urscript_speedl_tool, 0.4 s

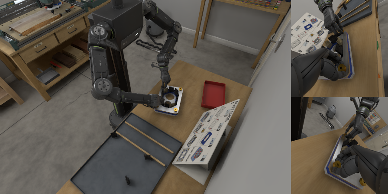R 30 969 709, 0 100 -2, 41 1 91, 16, tips 15 26 104, 21 54 105, 4 54 105, -8 34 48, -18 33 43. L 86 969 894, 0 100 1, -17 -1 99, 17, tips 11 -24 104, 20 -54 105, 5 -53 105, -8 -34 48, -18 -34 43. Base. Camera 1873, -4 78 63, 100 5 0

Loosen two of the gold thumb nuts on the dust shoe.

speedl(in_tool([-0.001, -0.001, 0.001, -0.02, 0.00, -0.70]), a=5) # right
rq_move(253) # right
set_thumb([0.000, 0.000, 0.000]) # right
set_index([0.000, 0.000, 0.000]) # right
set_middle([0.000, 0.000, 0.000]) # right
set_ring([0.000, 0.000, 0.000]) # right
set_little([-0.001, 0.002, 0.000]) # right
speedl(in_tool([0.000, -0.001, -0.001, 0.00, 0.00, -0.70]), a=5) # left
rq_move(251) # left
set_thumb([0.000, 0.000, 0.000]) # left
set_index([0.000, 0.000, 0.000]) # left
set_middle([0.000, 0.000, 0.000]) # left
set_ring([0.000, 0.000, 0.000]) # left
set_little([0.000, 0.000, 0.000]) # left
set_base([0.000, 0.000, 0.000])
